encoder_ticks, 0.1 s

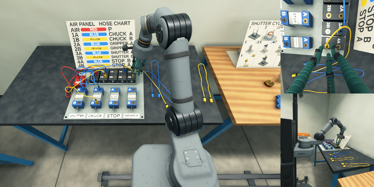R joints -6 -10 35 86 -3 72 32, 587 198 84, -8 24 -97, 71 70 11, 32. Torso joints 716. Base. Head 0 55. Camera 12 169 689, 57 0 -82, 0 -100 0
1983,1932,2442,3029,2011,2863,2415,32,716,0,0,2048,2047,2674

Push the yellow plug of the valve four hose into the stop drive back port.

1983,1937,2411,2996,1971,2936,2425,32,716,0,0,2048,2047,2674
